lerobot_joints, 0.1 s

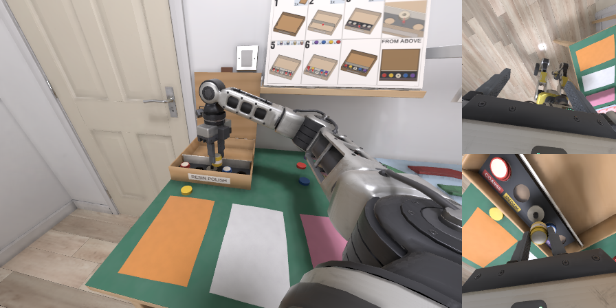R joints 86 55 -69 88 87 -108 20, 476 -328 99, -1 0 -100, 21 -98 0, 35. L joints -10 146 46 86 147 -110 35, 329 233 379, 0 0 -100, 0 -100 0, 110. Torso joints 272. Base. Head -42 30. Camera 107 -61 370, 64 -58 -50, -67 -74 0
{"right_j1.pos": 85.8, "right_j2.pos": 55.2, "right_j3.pos": -68.5, "right_j4.pos": 88.1, "right_j5.pos": 87.3, "right_j6.pos": -108.4, "right_j7.pos": 19.9, "right_grip.pos": 32, "left_j1.pos": -9.7, "left_j2.pos": 145.7, "left_j3.pos": 45.6, "left_j4.pos": 85.7, "left_j5.pos": 147.1, "left_j6.pos": -109.8, "left_j7.pos": 35.5, "left_grip.pos": 100, "t1.pos": 272.1, "forward.pos": 0.0, "left.pos": 0.0, "turn_left.pos": 0.0, "pan.pos": -42.0, "tilt.pos": 30.0}

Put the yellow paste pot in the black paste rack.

{"right_j1.pos": 88.3, "right_j2.pos": 46.4, "right_j3.pos": -71.2, "right_j4.pos": 76.9, "right_j5.pos": 84.8, "right_j6.pos": -106.9, "right_j7.pos": 17.3, "right_grip.pos": 26, "left_j1.pos": -9.7, "left_j2.pos": 145.6, "left_j3.pos": 45.5, "left_j4.pos": 85.7, "left_j5.pos": 147.2, "left_j6.pos": -109.8, "left_j7.pos": 35.5, "left_grip.pos": 100, "t1.pos": 272.1, "forward.pos": -0.1, "left.pos": 0.0, "turn_left.pos": 0.0, "pan.pos": -42.0, "tilt.pos": 30.0}
